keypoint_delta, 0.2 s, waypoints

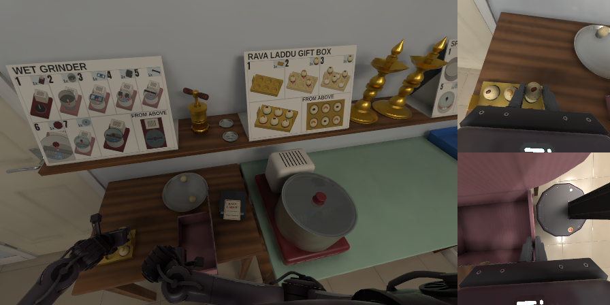R -136 729 120, 20 98 4, 19 0 -98, 5. L -425 727 265, -13 79 60, 98 0 22, 35. Base. Head -9 46. Camera 1602, 0 72 69, 100 0 0

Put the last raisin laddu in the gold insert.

R500500500501500494499500505 L475502454493500499502500500 B500500500
